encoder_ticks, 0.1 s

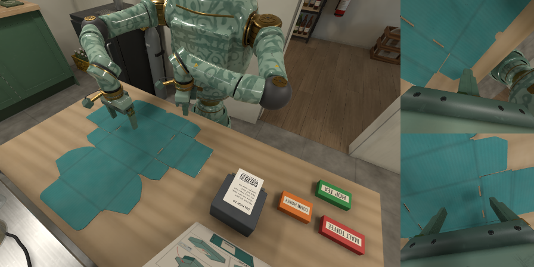R joints 96 21 -92 83 121 -107 95, 542 -95 57, -1 -3 -100, 1 -100 3, 100. L joints 89 30 -84 121 122 -116 64, 382 83 65, -2 -1 -100, -91 -42 2, 0. Torso joints 285. Base. Camera 829 408 550, -58 -33 -74, -52 86 2
3144,2291,1001,2988,3424,834,3128,100,3059,2389,1087,3428,3435,729,2780,0,285,0,0,2048

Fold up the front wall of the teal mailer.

3144,2279,997,2998,3424,840,3147,100,3052,2337,1083,3426,3432,724,2738,0,285,0,0,2048
